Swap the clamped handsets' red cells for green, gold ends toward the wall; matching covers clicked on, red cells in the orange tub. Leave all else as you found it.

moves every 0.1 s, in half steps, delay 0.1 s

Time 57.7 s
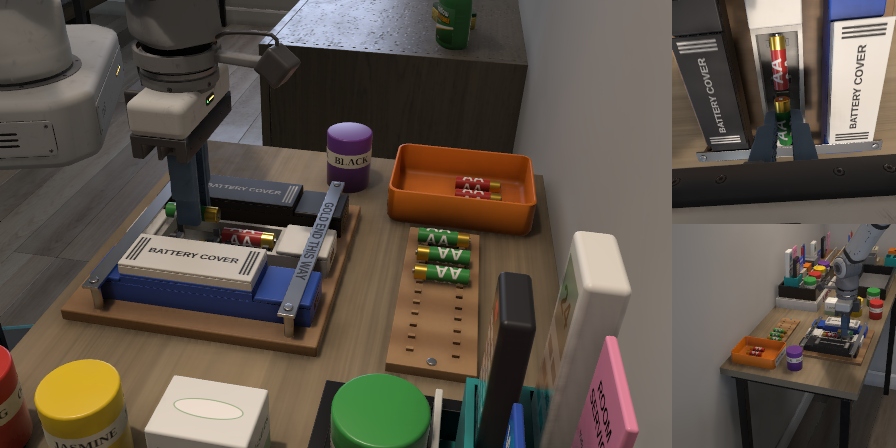C532 R467584382500600500480500402013e428455429

hold
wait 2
R500508500
R500516500
R501520498
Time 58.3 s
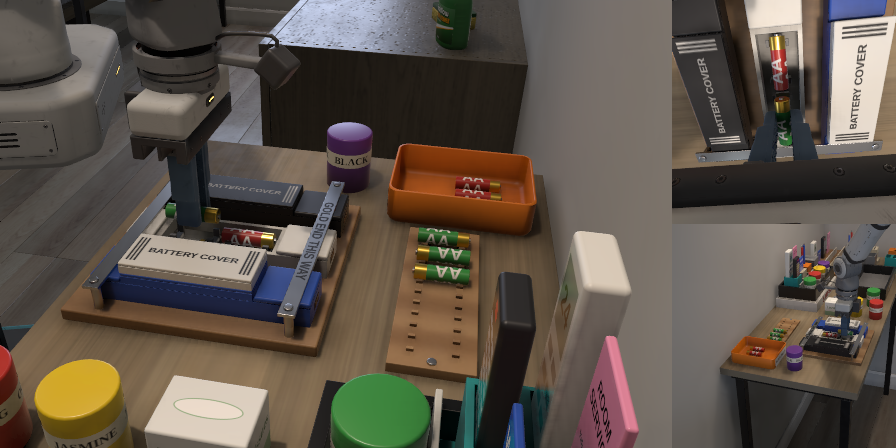C532 R467585382500600500480500402013e428455428

R501518498
R500518500
R499516502
R500514500
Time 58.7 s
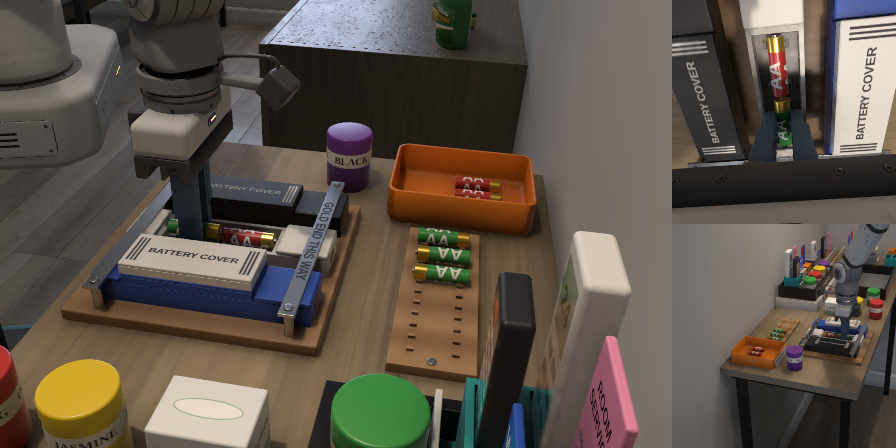C532 R468589382500600500480500402013e430457426

R500514500
R500516500
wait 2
R500508500
R500502500500500500510
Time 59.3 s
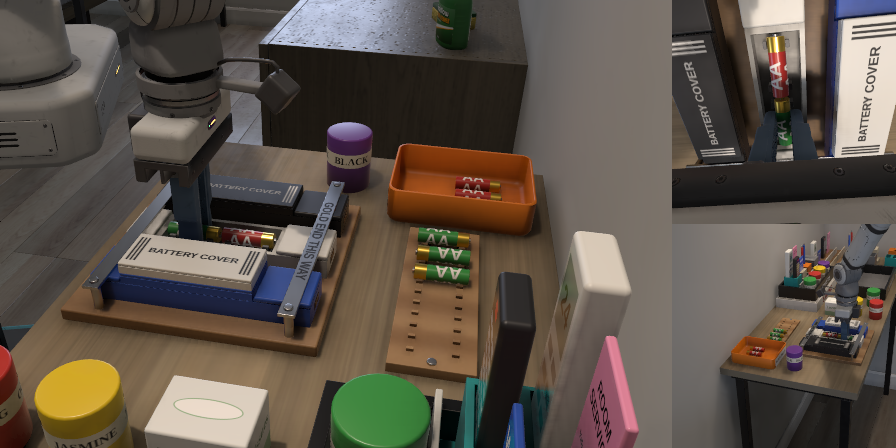C532 R468590382500600500480500402013e431457426

R500500500500500500505
hold
hold
R500498500
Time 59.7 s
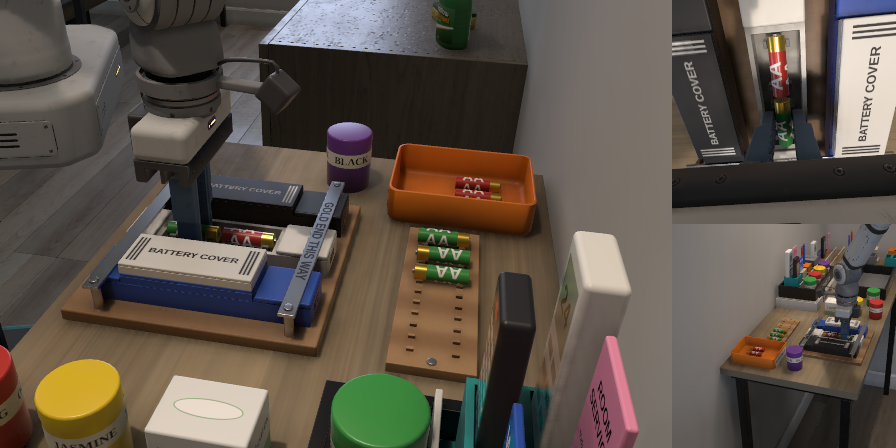C532 R467590382500600500480500402017e430457426

R500492500
R500484500
R500474500
R503470499500500500497
R510476499
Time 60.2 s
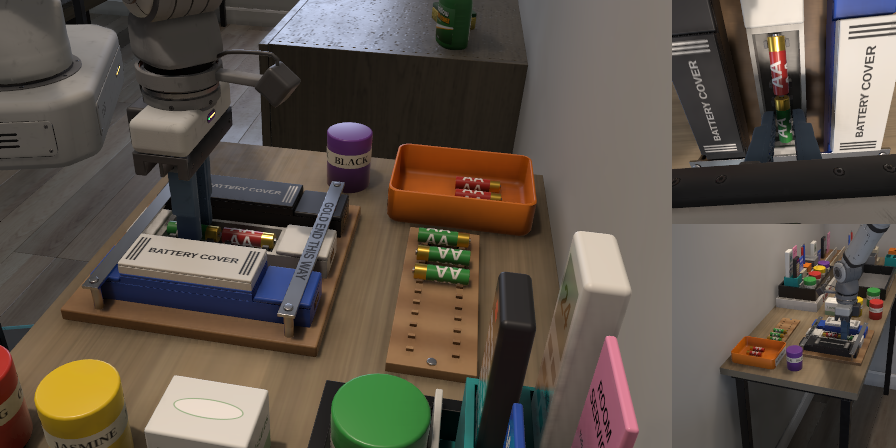C532 R468587382500600500480500402018e429456427

R523486495
R543494492
R557500488
R549508490
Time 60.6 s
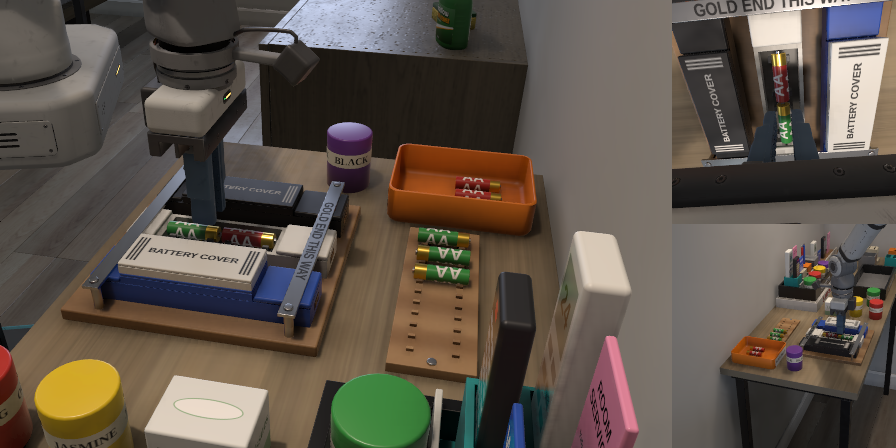C532 R473583381500600500480500402014e431456428

R532514492
R514516496
R505516498
R500518500
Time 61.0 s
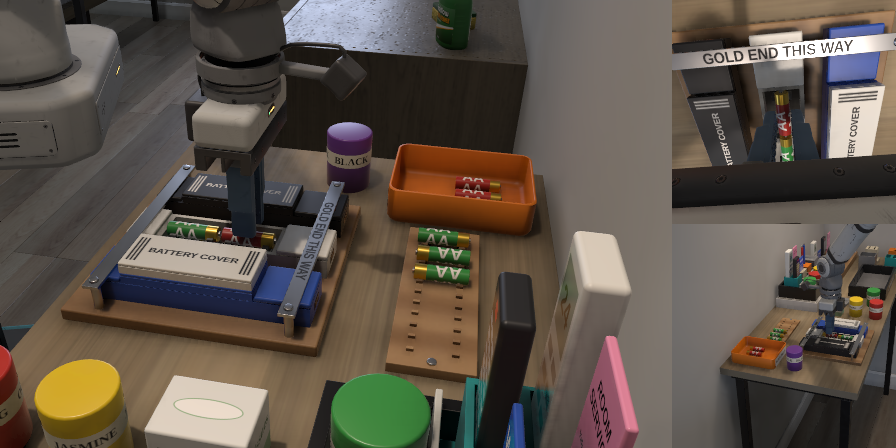C532 R480586379500600500480500402014e436460426

R499518502
R500512500
R500510500
hold
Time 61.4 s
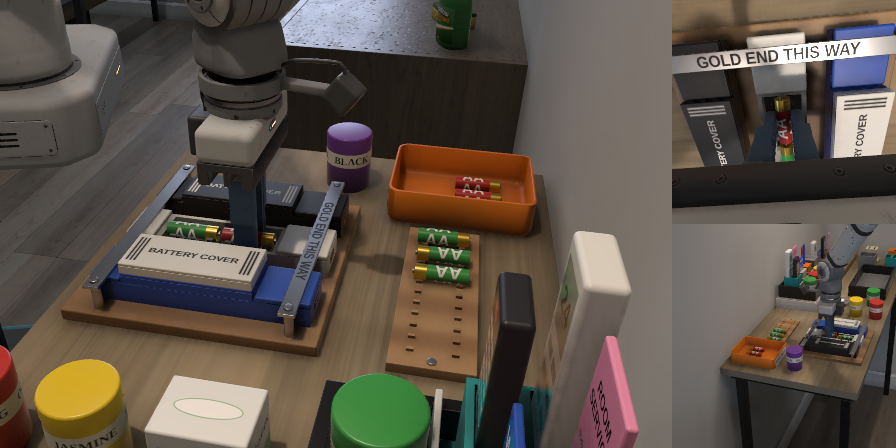C532 R481589380500600500480500402014e437461425

hold
R498502499500500500493
R498500499500500500493
R498500499500500500493
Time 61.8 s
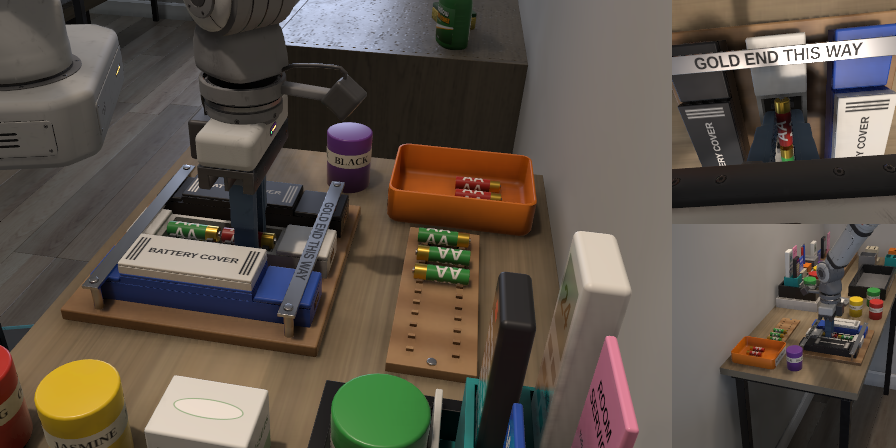C532 R481590380500600500480500402014e437462424

R498500499500500500493
R498500499500500500494
R498500499500500500494
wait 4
R498494499
R498484499
R498470499
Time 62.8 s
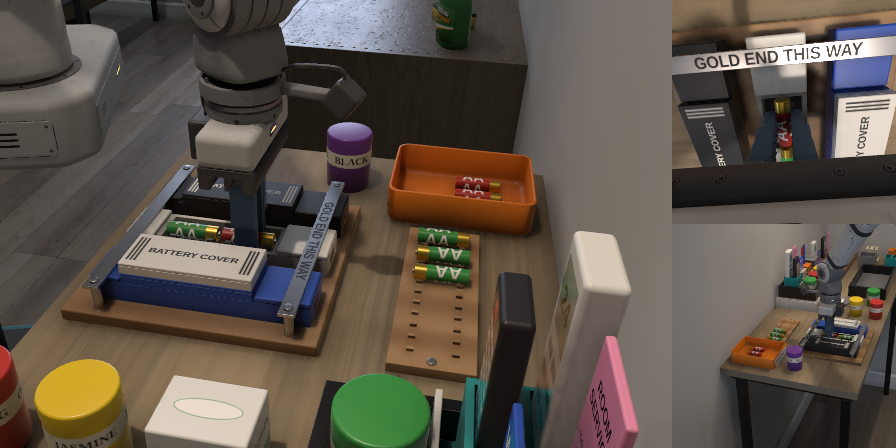C532 R481589380500600500480500402013e437462424

R501462503
R511460509
R523460517
R542464535
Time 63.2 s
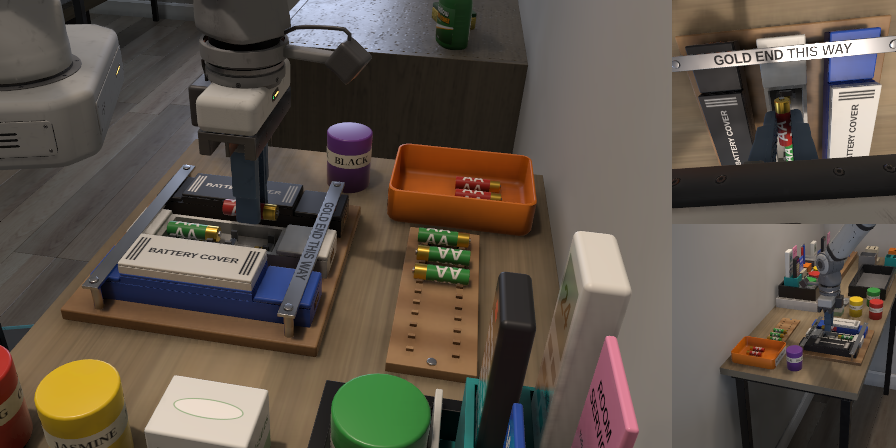C532 R482581381500600500480500402013e435458428

R562474550
R576486560
R581496565
R583500569
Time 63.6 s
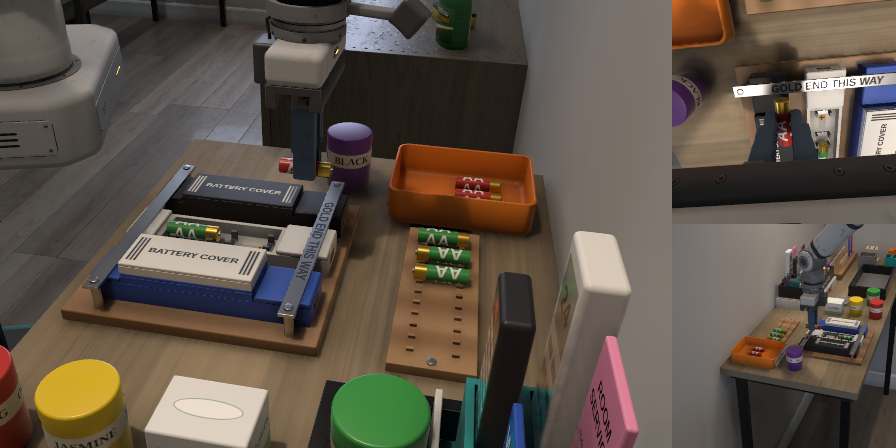C532 R496577392500600500480500402013e438457434

R583500569
R582500566
R581502565
R577508563
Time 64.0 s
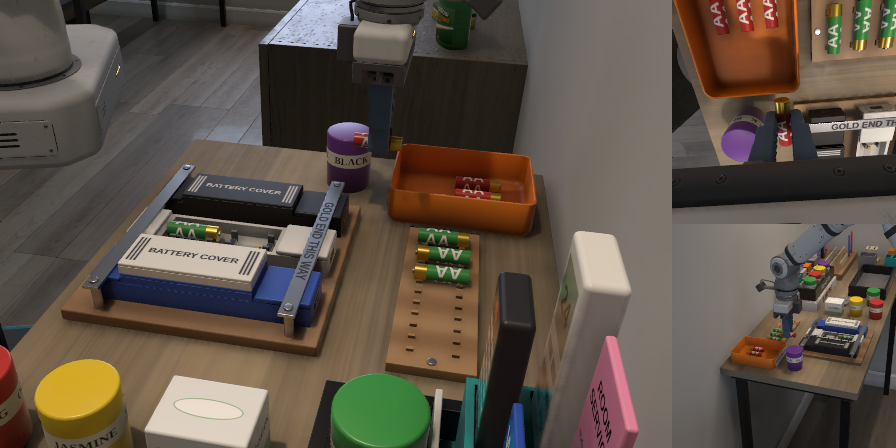C532 R514577407499600500480500402013e447460440

R569516557
R550528541
R530532524
R513520509
